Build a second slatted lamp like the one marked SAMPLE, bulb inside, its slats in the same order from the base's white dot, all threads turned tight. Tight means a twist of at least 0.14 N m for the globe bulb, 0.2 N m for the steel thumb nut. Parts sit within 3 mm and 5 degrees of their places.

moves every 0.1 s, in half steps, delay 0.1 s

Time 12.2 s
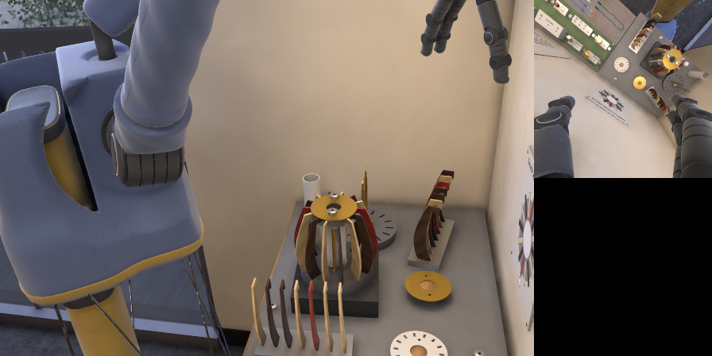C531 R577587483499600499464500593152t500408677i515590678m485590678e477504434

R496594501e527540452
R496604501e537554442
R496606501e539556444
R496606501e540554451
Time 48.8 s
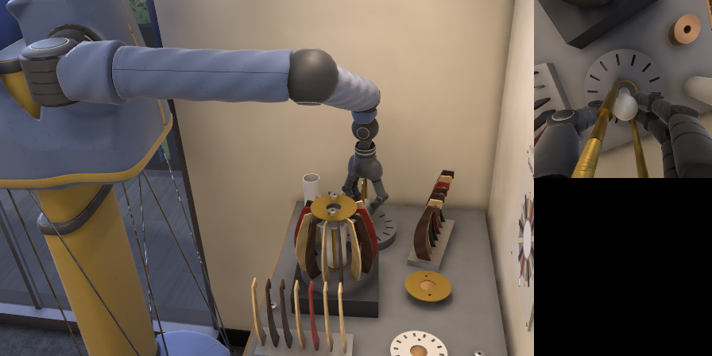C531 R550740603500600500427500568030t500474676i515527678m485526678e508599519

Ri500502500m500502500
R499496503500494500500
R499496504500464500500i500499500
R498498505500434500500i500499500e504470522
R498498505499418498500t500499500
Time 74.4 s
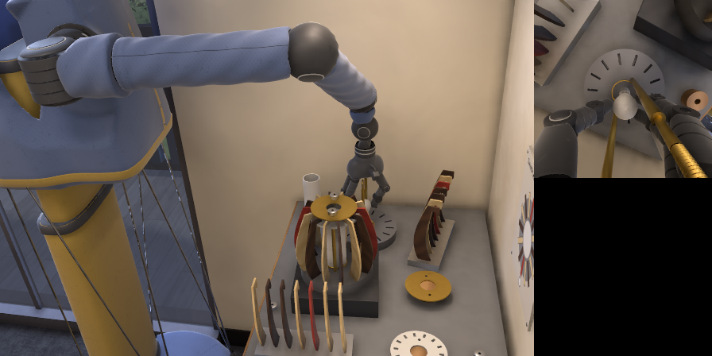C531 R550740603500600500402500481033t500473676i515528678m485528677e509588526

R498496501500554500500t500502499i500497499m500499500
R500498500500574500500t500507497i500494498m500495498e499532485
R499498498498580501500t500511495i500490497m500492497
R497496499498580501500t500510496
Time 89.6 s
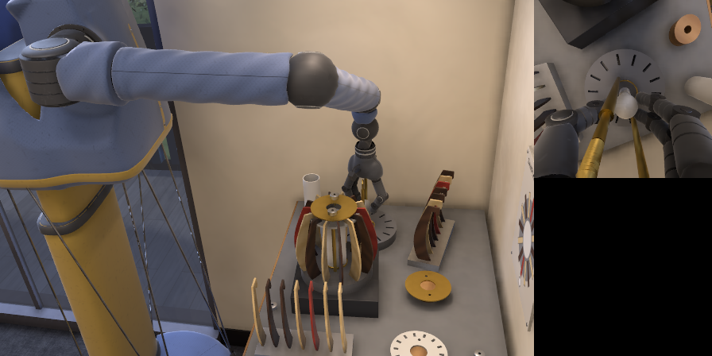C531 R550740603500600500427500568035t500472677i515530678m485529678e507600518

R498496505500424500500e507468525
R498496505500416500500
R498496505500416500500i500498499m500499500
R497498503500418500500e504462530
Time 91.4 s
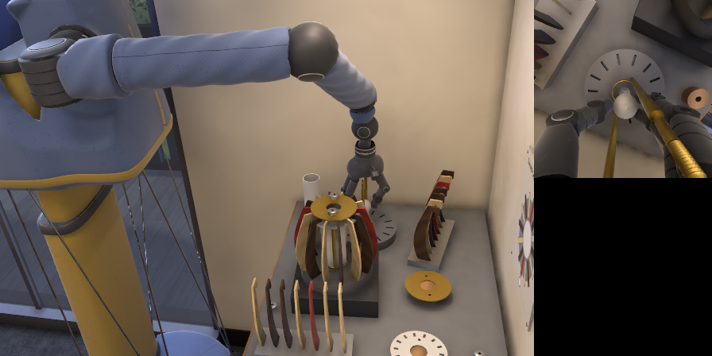C531 R550740604500600500401500488033t500473676i515529678m485529678e509588526

R497498499500578500500i500492498
R497498499500580500500t500508497m500495498
R497498499500580500500t500509497i500491497m500494498e496536482
R498498501498574501500
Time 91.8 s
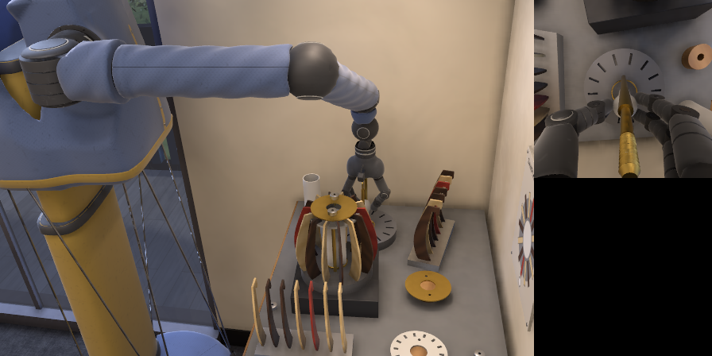C531 R550740603500600501410500544030t500474676i515527678m485526677e508596520

R498496501498548501500t500511496i500490497m500493498
Rt500511497
hold
hold
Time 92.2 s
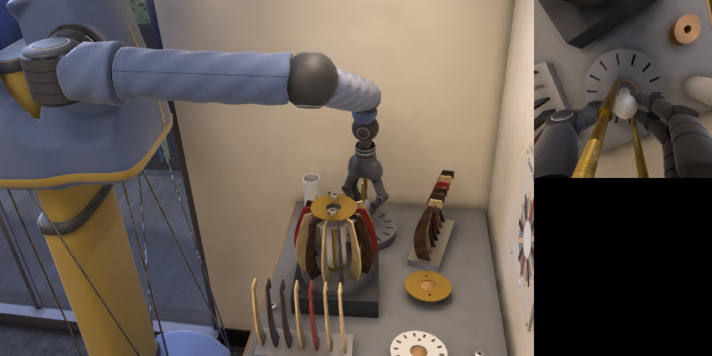C531 R550740603500600500427500568030t500474676i515527678m485526677e507600518

hold
hold
R498496501
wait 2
Rt500505498i500495499m500496499
Rt500499500i500499500m500499500
R498496501500482500500t500498500i500501500m500501500
R499496503500448500500t500499500m500501500
R497496503500424500500
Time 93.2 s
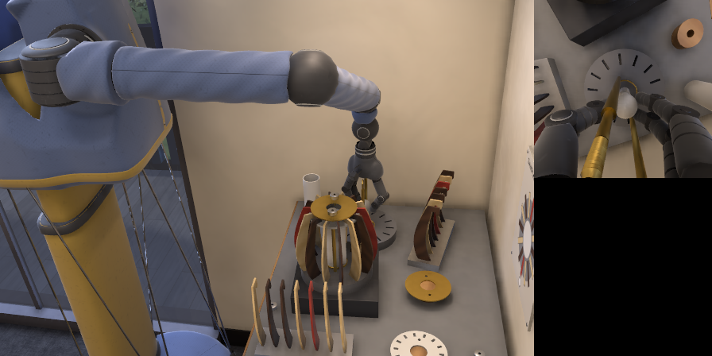C531 R550740603500600500420500560033t500473676i515529678m485528678e507599518

R498496505500416500500
R499496504500416500500e507460527
R498498505500416500500
R498496505500436500500m500499499
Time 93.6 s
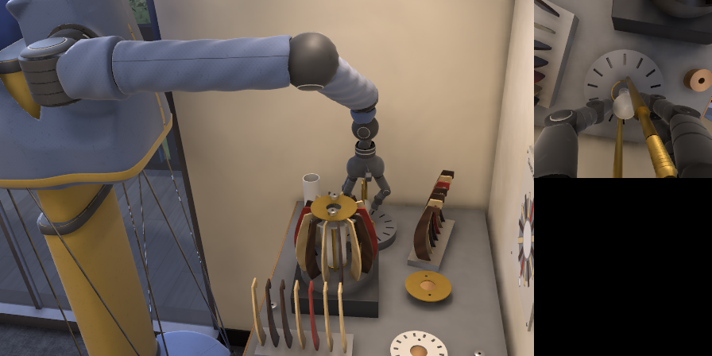C531 R550740603500600500400500502034t500472676i515529678m485528678e508592523

R499498503500470500500t500501500
hold
R498498501
hold
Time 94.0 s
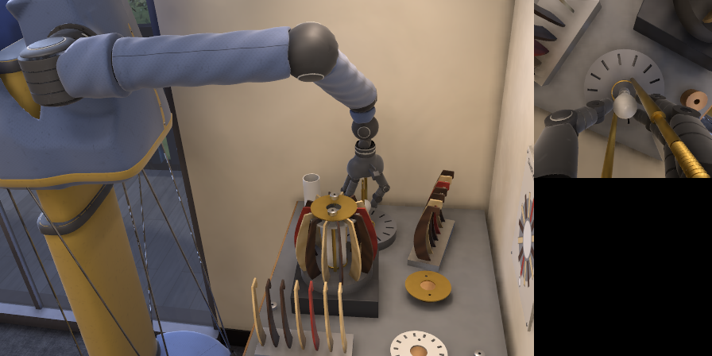C531 R550740603499600500402499481034t500472676i515529678m485528677e509588526

Rm500499500
hold
hold
Rt500501499
R499500503
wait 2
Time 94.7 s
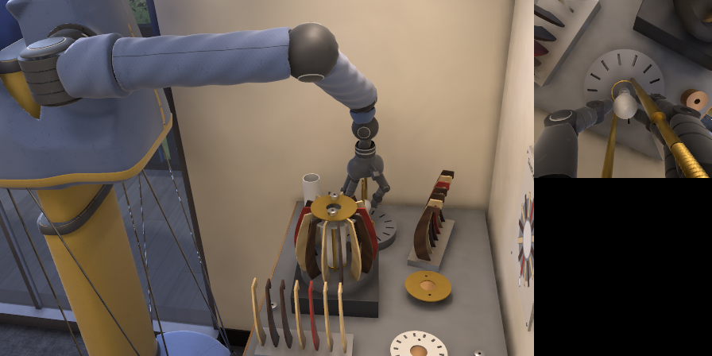C531 R550740603499600500402499481033t500473675i515529678m485528677e509588526

R499496503499502498500t500498501i500496500m500502501
R499496503499512498500i500499500m500501501
R498498501500540500500t500503500i500496499m500497500
R498498501500566500500t500508498i500493498m500493499
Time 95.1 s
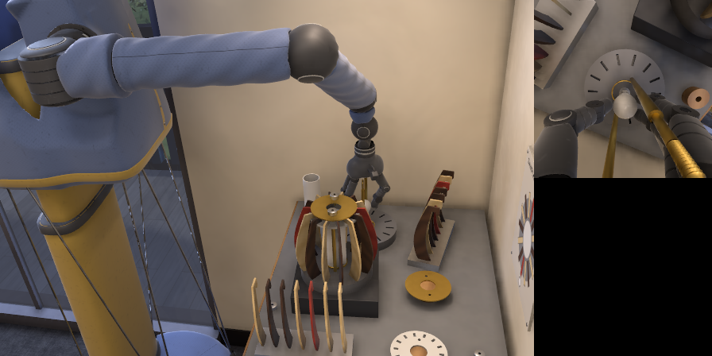C531 R550740603500600500401500488035t500471676i515529678m485529678e509589525

R499498498500578500500t500512496i500491497m500491497e497538480
R497498499500580500500
R498498501500580500500t500511497i500490498m500491498
R498496501500576500500
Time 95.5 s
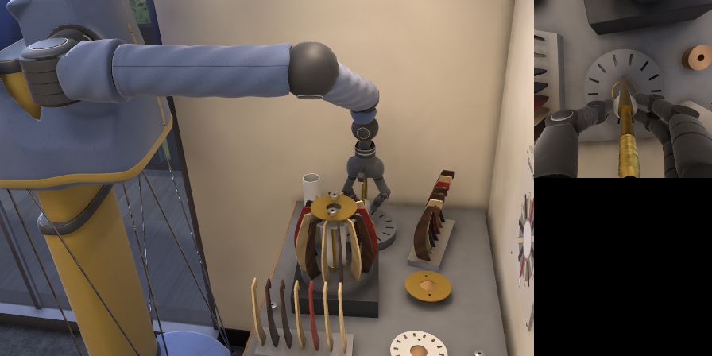C531 R550740603500600500410500544030t500474675i515527677m485527677e508596520

R498496501500548500500
hold
Rt500509498i500491498m500493498
Rt500507498i500493498m500494498
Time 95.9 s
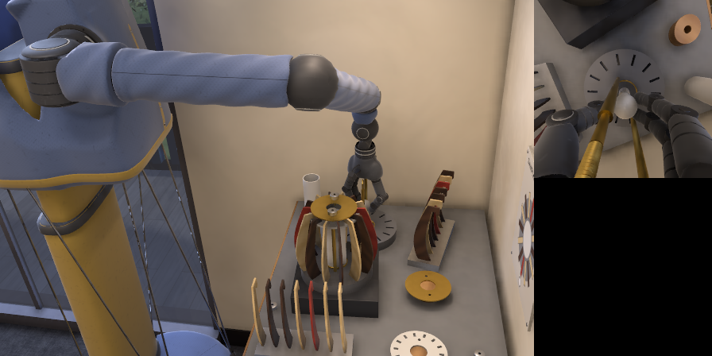C531 R550740603500600500427500568030t500474676i515527678m485527678e507601517

Rt500505499i500495499m500496499
Rt500502499i500498499m500498499
Rt500499500i500501500m500501500
Rt500498500i500502500m500502500
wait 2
R499498503500494500500
R499498503500466500500e503480514
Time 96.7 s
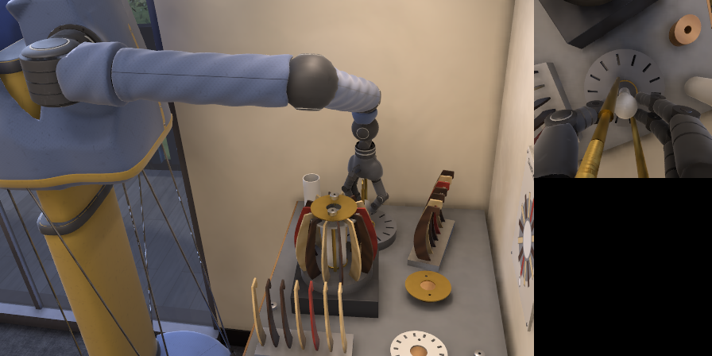C531 R550740603500600500426500567035t500472676i515530678m485529678e507601517

R499498504500434500500
R498496505499418498500
R498498505499416498500m500499500
R498496505500418500500i500499500
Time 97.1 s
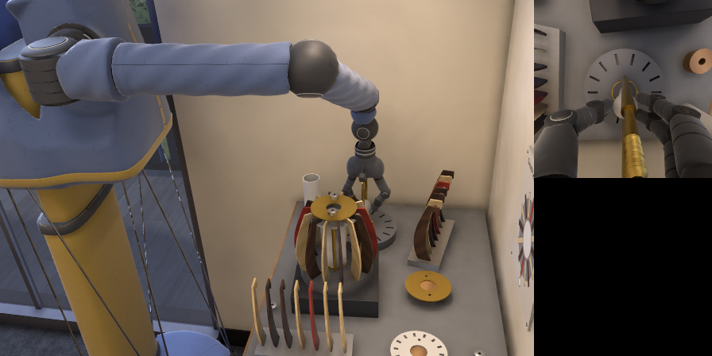C531 R550740603500600500403500525035t500472676i515530678m485529678e508595521

R497498503500422500500e504464528
R499496503500452500500
R498496501500484500500
R497496503500498500500
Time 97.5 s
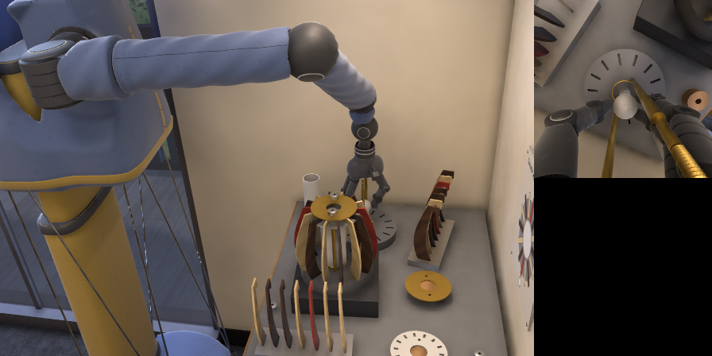C531 R550740604500600500402500481035t500472676i515530678m485529678e509588526

hold
R499498503
hold
R499498503500502500500i500498499
R498498501500506500500t500505499i500495499m500496499
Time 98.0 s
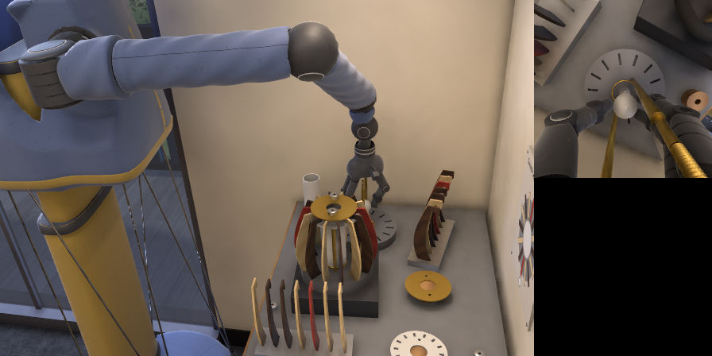C531 R550740603500600500402500481035t500472676i515530678m485529678e509588526

R498498501500524500500t500510497i500491498m500492498
R498498501500554500500t500510497i500491498m500491498
R498498501500574500500t500507498i500493498m500494498
R500498500498580501500t500508498i500493498m500494499e497540486
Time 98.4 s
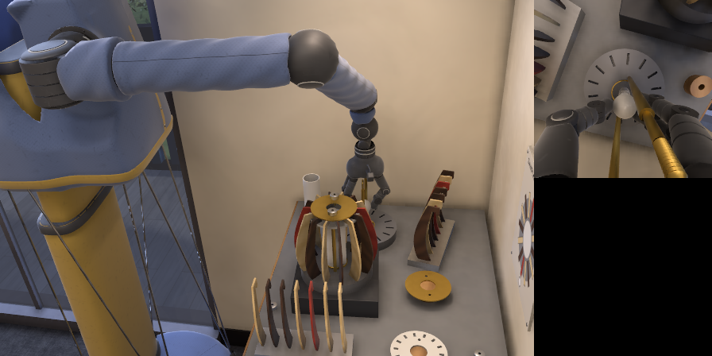C531 R550740603500600501400500508030t500474676i515527678m485526678e508591523

R500498500498582501500t500510497i500492498m500493498
R498496501500582500500t500511497i500491498m500492498
R497498499500562500500i500490497m500491497
R498498501500530500500t500511496
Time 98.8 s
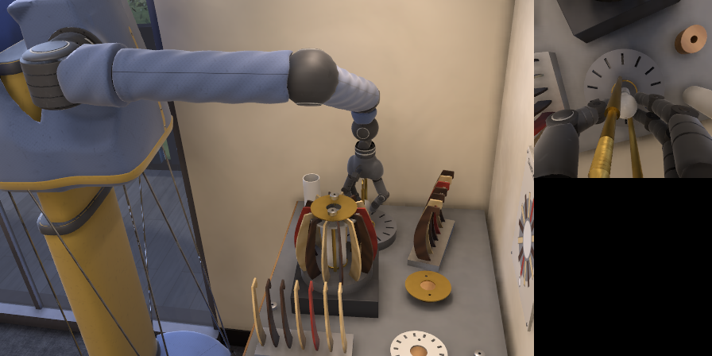C531 R550740603500600500422500563030t500475676i515527678m485527678e508599518

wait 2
Rt500508498i500492498m500493499
Rt500503499i500497499m500498499
Rt500499500i500501500m500501500
Rt500498500i500502500m500502500
R499496503500494500500
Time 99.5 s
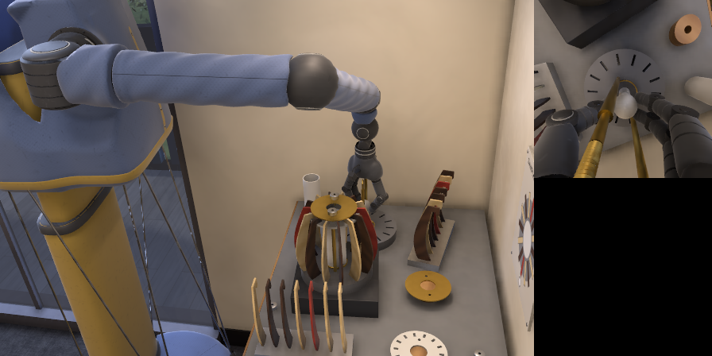C531 R550740603500600500427500568032t500474676i515528678m485527678e507601517

R499496503500466500500e503480514
R498498505500434500500
R498498505499418498500
R497498503499416498500
